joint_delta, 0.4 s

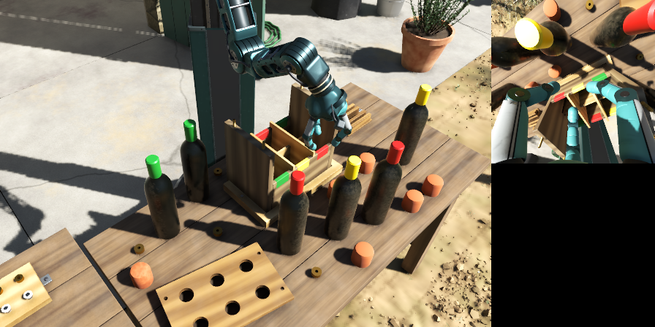R joints -29 25 100 27 -91 147, 463 273 301, 1 4 -100, -33 -94 -4, 50, tips 0 -33 153, 29 17 152, -29 17 152. Torso joints 788. Base. Camera 1264 71 1037, -70 0 -72, 1 100 0

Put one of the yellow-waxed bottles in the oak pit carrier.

R474664295481522504501t500500499i500500500m499500500 B500500500
